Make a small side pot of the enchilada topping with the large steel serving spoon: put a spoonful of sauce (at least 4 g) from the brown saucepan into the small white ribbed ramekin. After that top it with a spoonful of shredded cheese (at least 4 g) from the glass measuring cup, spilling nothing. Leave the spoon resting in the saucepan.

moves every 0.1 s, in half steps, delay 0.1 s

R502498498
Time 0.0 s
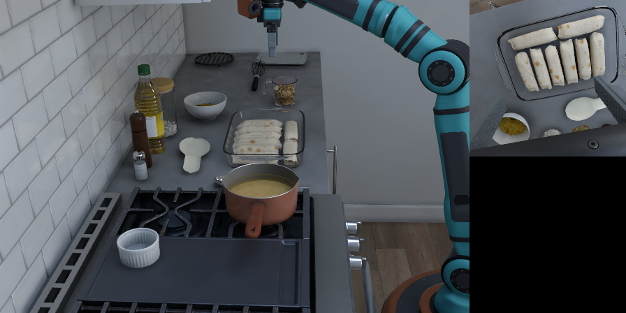C526 R523631688500600500489500401110

R501502492500500502500
R502508482500500504460
R500518462501500510460
R500530438502500516471
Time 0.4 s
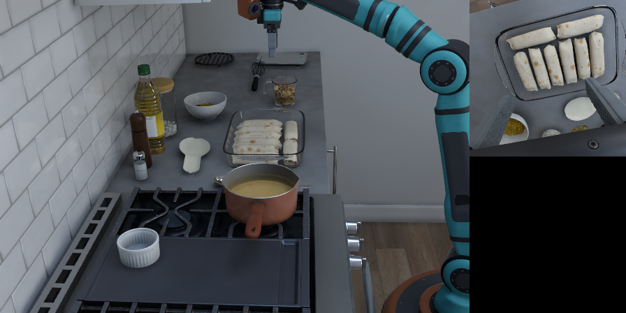C526 R523633686498600500489500401070

R497546414502500522500
R495560394503500528500
R494568382503500532500
R495572376503500534500
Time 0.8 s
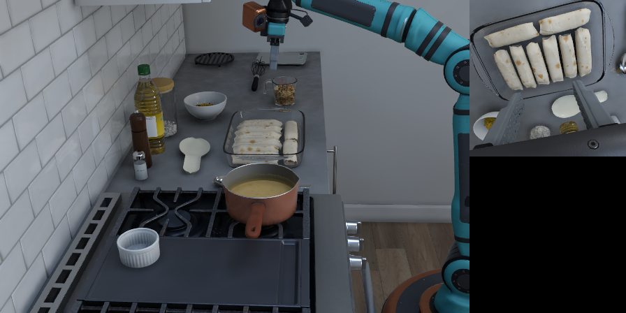C526 R522642671485599502489500401060

R495572374504500536500
R495574372504500536500
R495574372504500536500
R495574372504500536500
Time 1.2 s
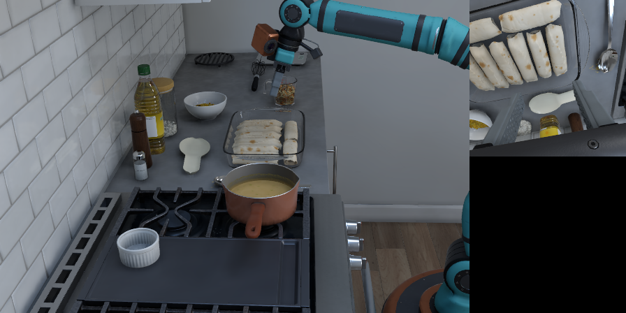C526 R521653653469595504489501401060

R495574372502500536500
R495574372502500536500
R495576376501500534500
R494576382501500534500
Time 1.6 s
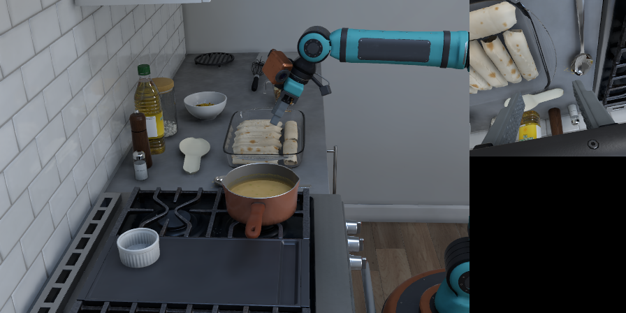C526 R519667630449586506488501401060

R489576397503500532500
R485576415503498528500
R480578442500498522500
R474580466500498518500
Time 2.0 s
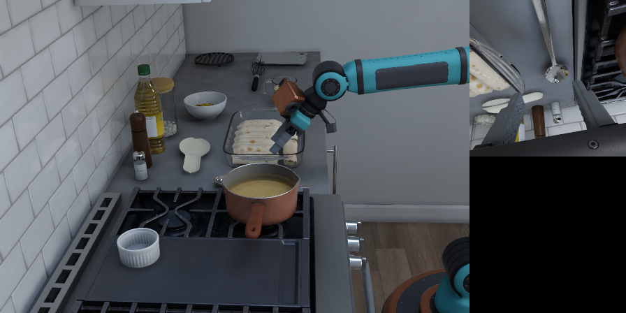C526 R517680615436576508488501401060

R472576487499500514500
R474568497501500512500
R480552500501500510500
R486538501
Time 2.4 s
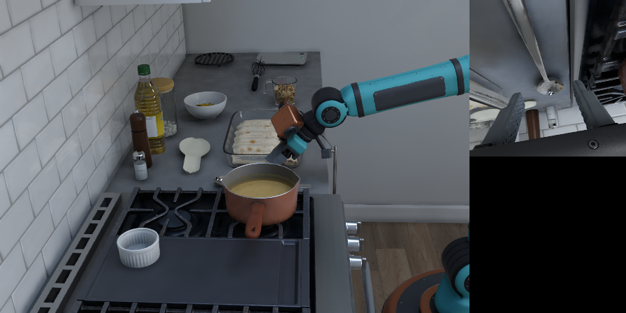C526 R513691614431572508488500401060

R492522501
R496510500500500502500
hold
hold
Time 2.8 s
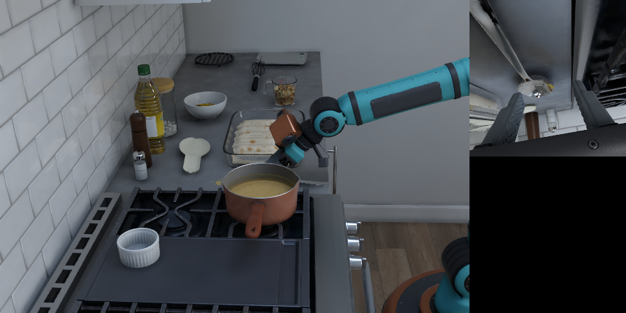C526 R511695614429570508489500401060

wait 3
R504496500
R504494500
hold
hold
